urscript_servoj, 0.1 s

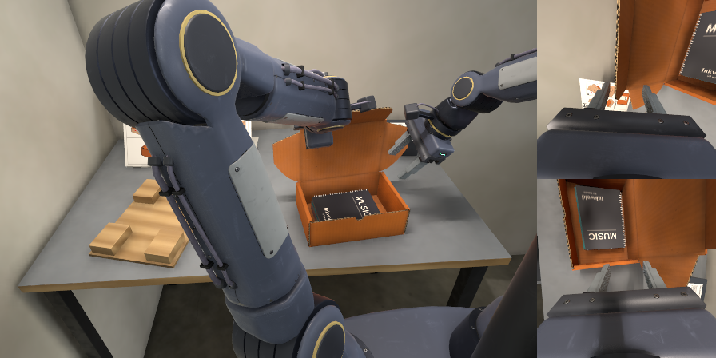R joints -6 15 2 113 0 32 -91, 471 -122 143, 35 38 -86, 92 1 38, 58. L joints -42 9 -10 119 -84 33 -1, 495 86 249, 82 -5 -57, -57 -1 -82, 58. Torso joints 440. Base. Camera -176 226 596, 82 -5 -58, -10 -99 -6
servoj([-0.1099, 0.2593, 0.0302, 1.9669, 0.0081, 0.5504, -1.5883]) # right
rq_move(120) # right
servoj([-0.7251, 0.1645, -0.1674, 2.0820, -1.4616, 0.5814, -0.0184]) # left
rq_move(121) # left
set_torso([0.440])
set_base([0.000, 0.000, 0.0000])

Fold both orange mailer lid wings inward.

servoj([-0.1194, 0.1964, -0.0072, 1.9970, -0.0741, 0.4753, -1.5676]) # right
servoj([-0.6306, 0.1060, -0.1645, 2.0044, -1.0632, 0.5745, -0.4767]) # left
set_base([0.000, 0.000, -0.0001])
